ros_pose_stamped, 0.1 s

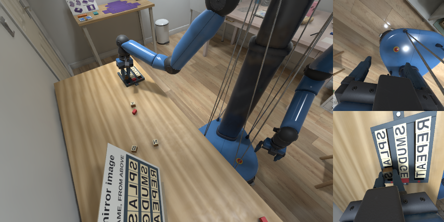R 118 -743 831, 15 -11 -98, -85 50 -19, 25. L 133 211 575, 0 0 -100, -8 -100 0, 94. Base. Camera 703 -89 1448, -54 -33 -77, -46 88 -6
right_pose: {position: {x: 0.1183, y: -0.7433, z: 0.8308}, orientation: {x: -0.494, y: 0.864, z: -0.087, w: 0.039}}
right_gripper: {position: 0.0247}
left_pose: {position: {x: 0.1335, y: 0.2108, z: 0.5755}, orientation: {x: -0.999, y: 0.041, z: 0.001, w: 0.000}}
left_gripper: {position: 0.0940}
base: {forward: 0.0000, left: 0.0000, turn_left: 0.000}

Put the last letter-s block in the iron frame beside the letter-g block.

right_pose: {position: {x: 0.1178, y: -0.7431, z: 0.8243}, orientation: {x: -0.494, y: 0.864, z: -0.089, w: 0.036}}
right_gripper: {position: 0.0147}
base: {forward: -0.0001, left: 0.0000, turn_left: 0.000}
